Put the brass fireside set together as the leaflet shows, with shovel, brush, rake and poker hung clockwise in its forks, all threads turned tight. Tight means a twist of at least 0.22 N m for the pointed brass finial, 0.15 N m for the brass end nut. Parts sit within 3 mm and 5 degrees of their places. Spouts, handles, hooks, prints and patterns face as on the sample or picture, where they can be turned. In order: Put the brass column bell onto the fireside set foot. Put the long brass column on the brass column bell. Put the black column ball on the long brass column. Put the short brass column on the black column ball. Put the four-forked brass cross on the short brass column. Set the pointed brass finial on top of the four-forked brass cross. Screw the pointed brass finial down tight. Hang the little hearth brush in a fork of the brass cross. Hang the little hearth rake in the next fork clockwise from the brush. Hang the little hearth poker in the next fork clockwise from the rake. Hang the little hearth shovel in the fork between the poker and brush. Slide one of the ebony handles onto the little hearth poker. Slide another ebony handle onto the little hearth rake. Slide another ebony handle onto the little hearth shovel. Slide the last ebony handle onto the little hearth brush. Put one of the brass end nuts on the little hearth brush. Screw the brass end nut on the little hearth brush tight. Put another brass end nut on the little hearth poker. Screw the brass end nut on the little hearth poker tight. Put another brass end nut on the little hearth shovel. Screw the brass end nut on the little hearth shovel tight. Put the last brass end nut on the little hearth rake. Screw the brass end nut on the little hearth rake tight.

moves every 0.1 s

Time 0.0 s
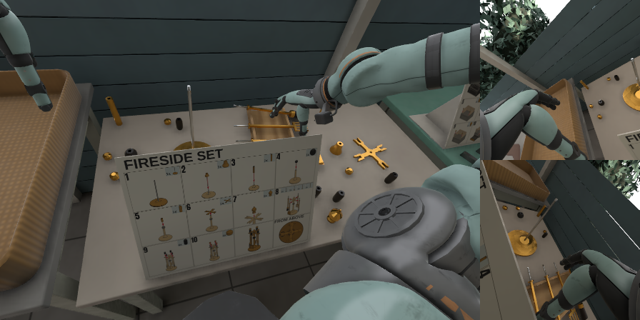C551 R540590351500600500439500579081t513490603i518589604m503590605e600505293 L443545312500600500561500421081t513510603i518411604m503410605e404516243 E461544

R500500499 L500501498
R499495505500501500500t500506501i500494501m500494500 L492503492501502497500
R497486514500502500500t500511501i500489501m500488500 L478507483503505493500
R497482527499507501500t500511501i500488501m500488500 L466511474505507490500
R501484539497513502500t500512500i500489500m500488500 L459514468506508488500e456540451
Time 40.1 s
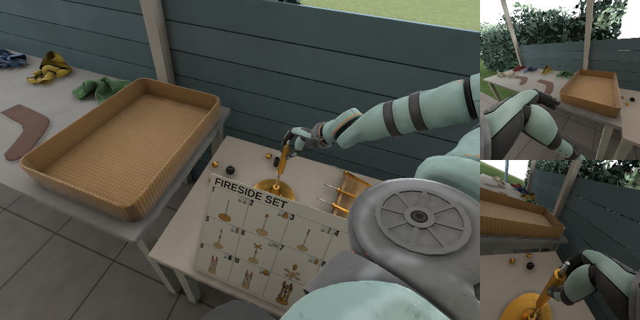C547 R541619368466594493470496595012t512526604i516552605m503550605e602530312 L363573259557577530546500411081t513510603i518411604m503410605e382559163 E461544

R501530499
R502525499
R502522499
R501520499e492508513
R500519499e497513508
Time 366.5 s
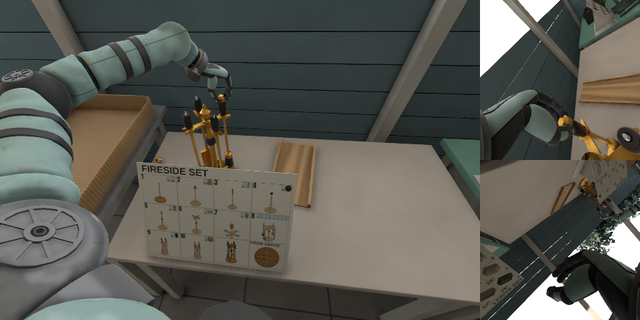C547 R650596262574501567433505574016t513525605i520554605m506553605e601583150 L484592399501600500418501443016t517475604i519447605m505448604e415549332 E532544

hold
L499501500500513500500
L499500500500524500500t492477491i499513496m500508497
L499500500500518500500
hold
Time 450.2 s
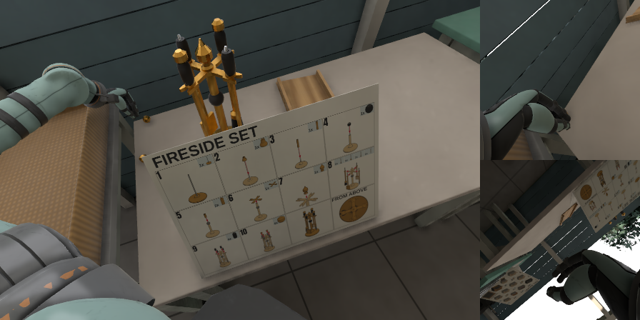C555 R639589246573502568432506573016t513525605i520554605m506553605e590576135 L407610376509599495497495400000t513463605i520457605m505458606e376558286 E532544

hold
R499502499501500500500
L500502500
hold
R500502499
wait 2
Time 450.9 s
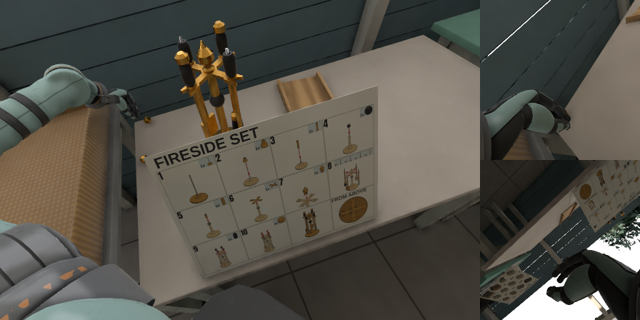C554 R639590246573502568432505573016t513525605i520554605m506553605e590577135 L407610376509599495497495400000t513463605i520457605m505458606e376558286 E532544

hold
hold
L498500503500494500500t500498499i499501500m500501499
L497499508498488500500t500506500i500493501m500493500
L497499511497485501500t500519500i501482501m500483500
L497500511497483502500t500523500i500477500m501474500
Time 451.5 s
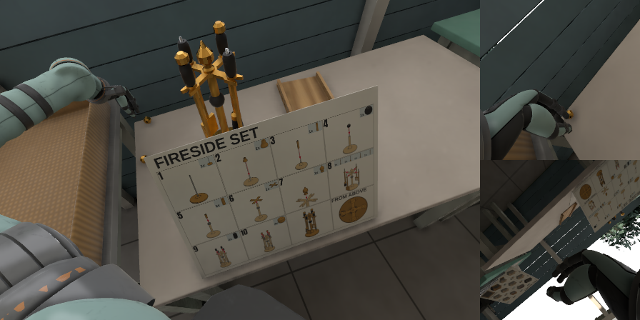C554 R639590246573502568432505573016t513525605i520554605m506553605e590577135 L406610380509599494515492401015t513473605i521446606m505447606e378555290 E532544

L497500511498482502500t500521499i499481499m500480499
L497500510498482502500i499490499m500489499
L497500510498483502500
L497500510498483502500
L497501510498482502500
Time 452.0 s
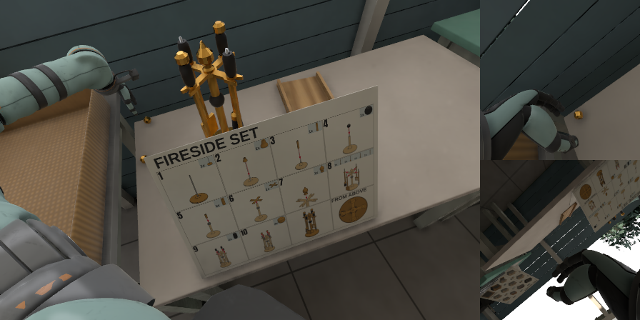C554 R639590246573502568432505573016t513525605i520554605m506553605e590577135 L405610385508599492544489411046t513490604i520432605m506431605e384548300 E532544

L497502510498482503500
L497502509498482503500
L497503508499482503500
L498504508499482503500
L498504508499483503500
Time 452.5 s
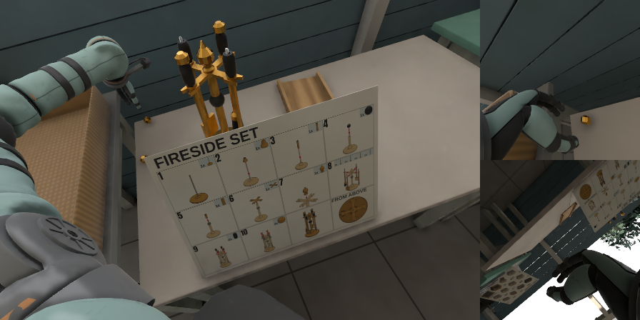C554 R639590246573502568432505573016t513525605i520554605m506553605e590577135 L403611390506599491573490432046t513490604i520432605m506431605e391554309 E532544

L498505508499483503500
L499505507499482503500
L499506506499482503500
L499506506499483503500
L499507506499483503500
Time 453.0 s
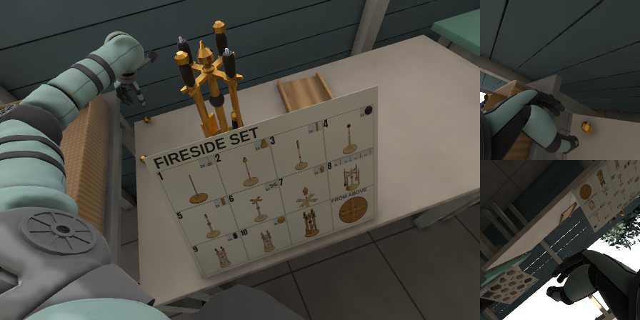C554 R639590246573502568432505573016t513525605i520554605m506553605e590577135 L402614395504599491593493463046t513490604i520432605m506431605e401562317 E532544

L499507505499482503500
L499508504499482504500
L500508503499483504500
L500507502499485503500
L500506501500488502500
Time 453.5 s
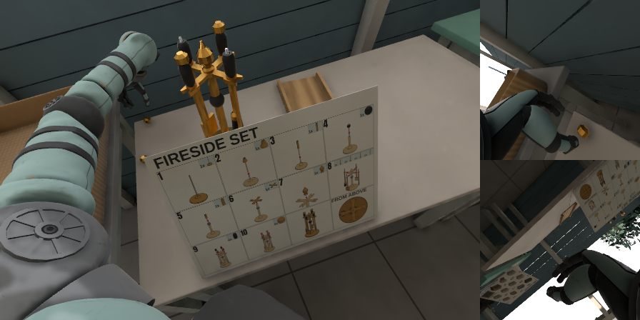C554 R639590246573502568432505573016t513525605i520554605m506553605e590577135 L402617397502599489600498494046t513490604i520432605m506431605e416566325 E532544

L500506500500494502500
L500506499
L500504499
hold
hold
hold
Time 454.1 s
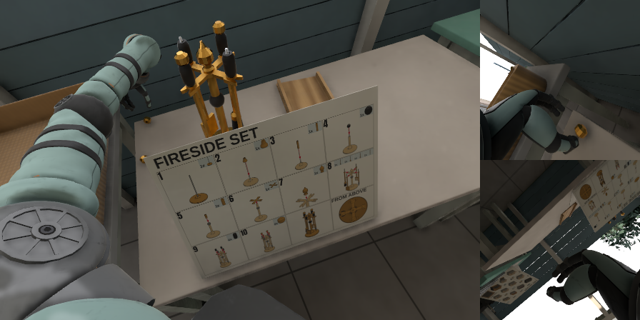C554 R639590246573502568432505573016t513525605i520554605m506553605e590577135 L402619397500599489600499497046t513490604i520432605m506431605e420567327 E532544

L499510497500498500500t500494500i500505500m500505500
L499519496
L499523496501499500500i500505500m500505500
L499523497501499500500t500499500i500501500m500501500
L500521497t500494499i500503499m500503499
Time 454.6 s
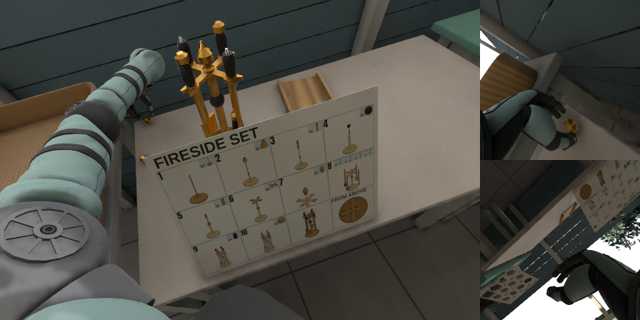C554 R639590246573502568432505573016t513525605i520554605m506553605e590577135 L402629396501599490600499500036t513485604i520437605m506436605e422571326 E532544

L500516498t500501500i500501500m499500500
L500510498t500495500i500504500m500503500
Lt500501501i500500501m500501501
Lt500496500i500502500m500502500
Lt500499500i500503500m500502500
Lt500496500i500506500m500505500
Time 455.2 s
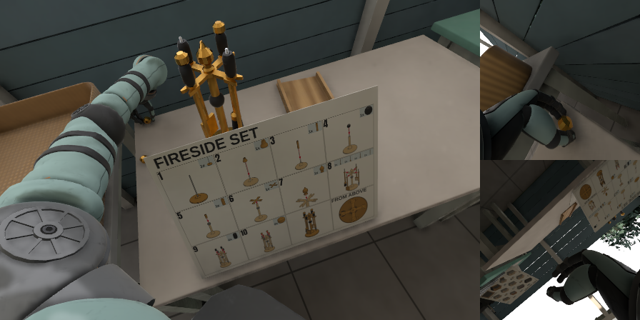C554 R639590246573502568432505573016t513525605i520554605m506553605e590577135 L402633395501599490600499500028t513481604i520440605m505439605e423573326 E532544

Li500505500
Lt500497500i500506500m500505500
Lt500496500m500505500
Lt500501500i500501500m500505500
Lm500505500
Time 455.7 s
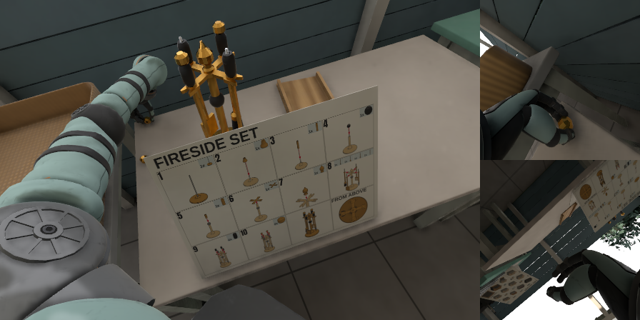C554 R639590246573502568432505573016t513525605i520554605m506553605e590577135 L402633395501599490600499500021t513479605i520445606m505446606e423573326 E532544

Lt500494499i499505499m500502499
Lt501486497i499508498m500503498
Lt500488497i499506498m500501498
Lt501488497i499506498m500503498
Li499507498m500504498
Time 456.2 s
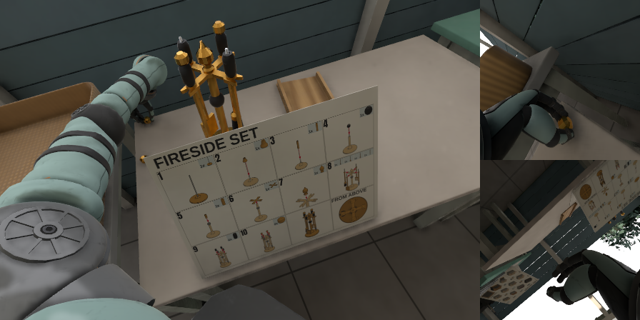C554 R639590246573502568432505573016t513525605i520554605m506553605e590577135 L402633395501599490600499500019t512478604i520446606m505446605e423573326 E532544

Lt502489497
Lt502488497i499508498
hold
Lm499505499
hold
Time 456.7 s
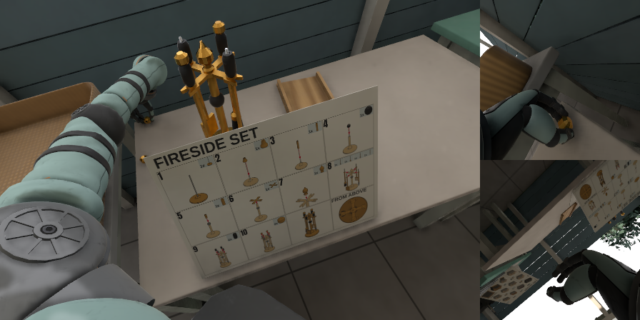C554 R639590246573502568432505573016t513525605i520554605m506553605e590577135 L402633395501599490600499500019t513477604i520446606m505446605e423573326 E532544

Lt502487496i498509497m500505498
L499501499m500505498
Lt502486496
hold
hold
L500489499500501498500t502485496i499509497m500505498
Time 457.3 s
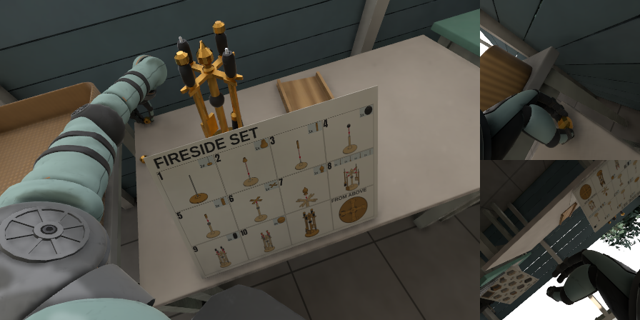C554 R639590246573502568432505573016t513525605i520554605m506553605e590577135 L402633395501599490600499500018t513478604i520447606m505447605e423573326 E532544

L500478499502502496500
L502473497504505492500t502484496i499510497
L506470495506508488500
L510470494507509486500
L513472493507509485500e467479482
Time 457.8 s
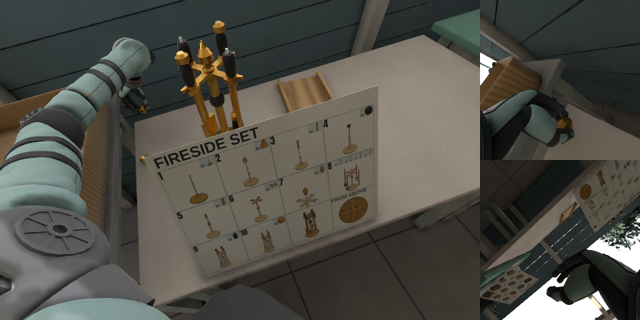C554 R639590246573501568432505573016t513525605i520554605m506553605e590577135 L405618394516599497598484488018t513477604i521447606m505447605e406567319 E532544

L516473493507510485500
L517473492507510486500
L518473492507509486500
L519474492507509486500
L521475492508510486500
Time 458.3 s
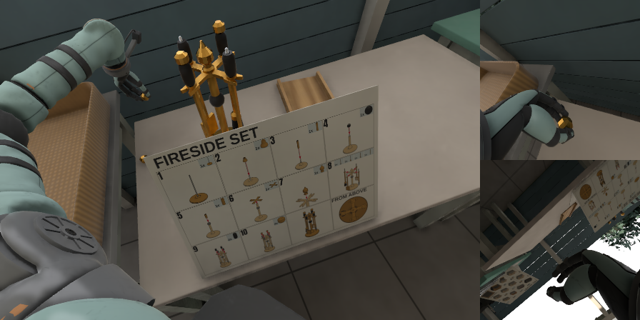C554 R639590246573502568432505573016t513525605i520554605m506553605e590577135 L414605391538592504588465470018t513477604i521447606m505447605e392556310 E532544

L521475492508510486500
L521475493509509487500e488496486
L521475494509509487500
L522475494509510487500
L522476494509509487500
